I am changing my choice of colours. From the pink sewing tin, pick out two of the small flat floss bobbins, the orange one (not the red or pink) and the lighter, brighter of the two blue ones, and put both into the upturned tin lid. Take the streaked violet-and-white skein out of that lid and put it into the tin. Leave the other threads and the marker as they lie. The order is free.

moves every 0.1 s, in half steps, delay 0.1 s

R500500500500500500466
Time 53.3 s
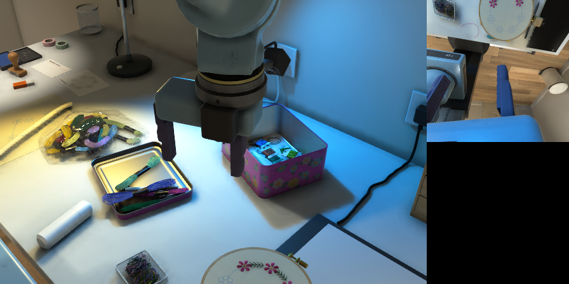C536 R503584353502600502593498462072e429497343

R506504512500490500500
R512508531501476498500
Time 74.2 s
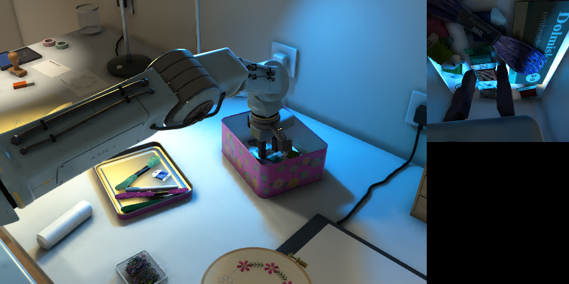C536 R526671475503600504419505441031e485589408

R500492500
R500476500
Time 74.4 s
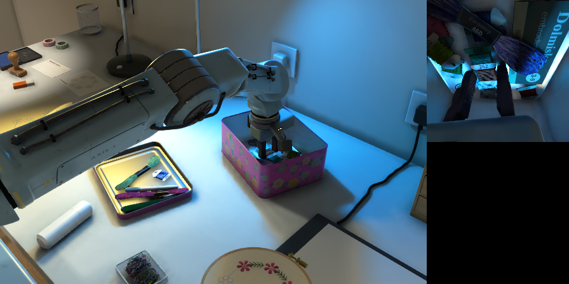C536 R526670475503600504419505441031e485588408

R500464500
R498460499
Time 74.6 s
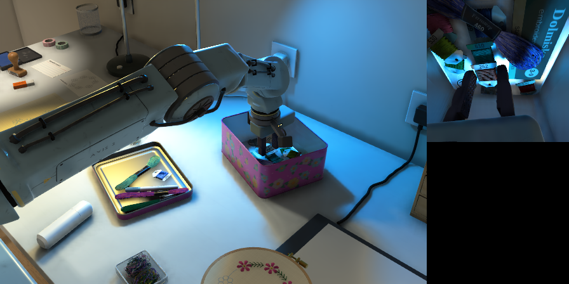C536 R526666475504600504419505441031e485585408

R498468499
R500482500
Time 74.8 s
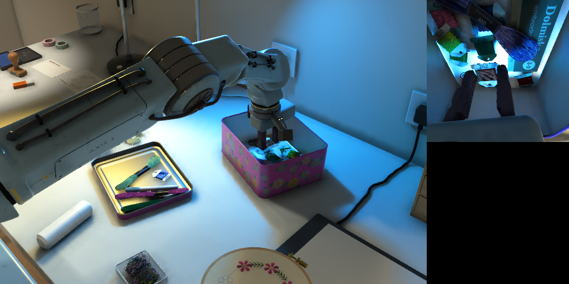C536 R526662474503600504419505441031e485582407

hold
hold
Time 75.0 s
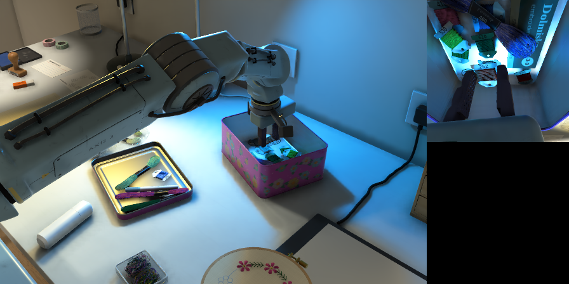C536 R526662475503600504419505441031e485582407

hold
R496472499504492498500
R490444497508484493500e510436470
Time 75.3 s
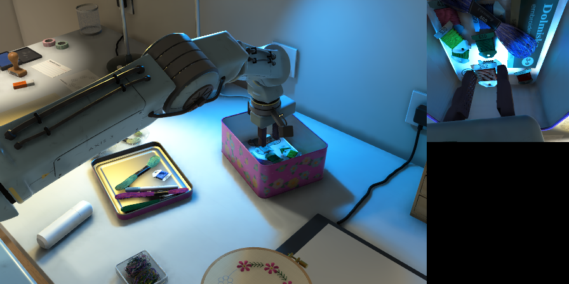C536 R526661475503600504420505441031e485579406

R474432495513480490500
R456440495516478489500
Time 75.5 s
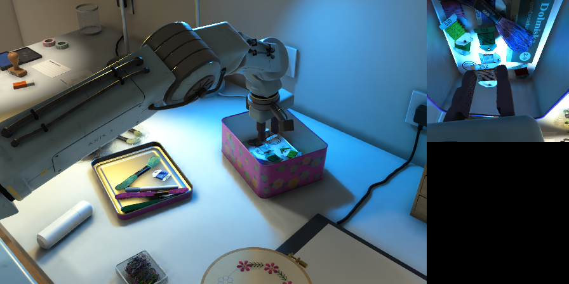C536 R525654474507599509424511436031e486570401

R440450493515474486500
R428470489515470484500
